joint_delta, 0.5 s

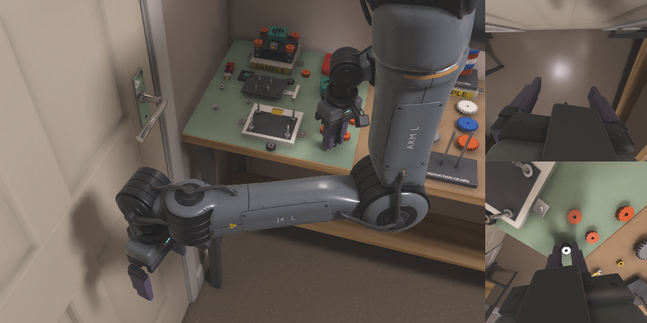R joints -28 16 -34 110 18 -77 49, 191 -126 30, 0 0 -100, -48 -88 0, 22. L joints -10 -6 31 101 -27 -90 -4, 330 380 71, 0 0 -100, 0 -100 0, 94. Torso joints 786. Base. Camera -23 729 852, 33 -61 -72, -88 -47 0

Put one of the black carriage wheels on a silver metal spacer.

R614452511496494380477490
